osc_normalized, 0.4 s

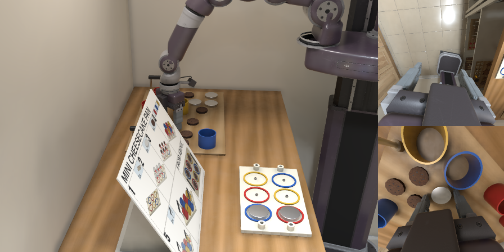R 199 -631 890, 1 1 -100, -45 -89 -1, 62. L 442 211 1093, 0 0 -100, 0 -100 0, 94. Base. Camera 1437 -150 1594, -84 -28 -47, -32 95 0

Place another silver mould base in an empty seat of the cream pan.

[0.002, 0.005, -0.042, 0.000, 0.000, 0.000, -0.31, 0.000, 0.000, 0.000, 0.000, 0.000, 0.000, -1.00, 0.000, 0.000, 0.000]
